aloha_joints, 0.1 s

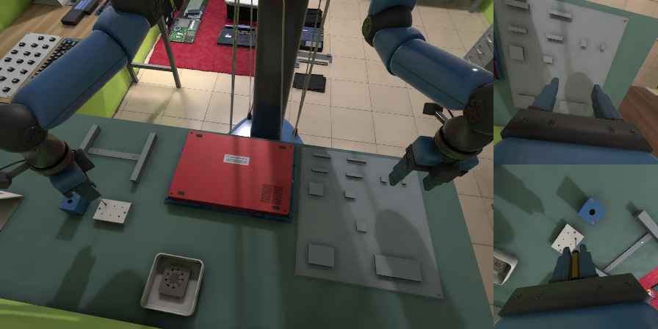R joints 16 31 58 0 -89 -155, 594 -367 92, 0 0 -100, -66 -75 0, 18. L joints 17 9 98 0 -108 -17, 473 337 136, 0 1 -100, 0 100 1, 63. Torso joints 788. Base. Camera 789 14 633, -51 -7 -86, -16 99 2
[0.296, 0.166, 1.719, -0.004, -1.879, -0.300, 0.67, 0.288, 0.542, 1.014, 0.002, -1.555, -2.705, 0.19, 0.788, 0.000, 0.000, 0.000]

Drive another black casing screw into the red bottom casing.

[0.296, 0.166, 1.718, -0.004, -1.879, -0.299, 0.67, 0.288, 0.542, 1.017, 0.002, -1.557, -2.705, 0.00, 0.788, 0.000, 0.000, 0.000]
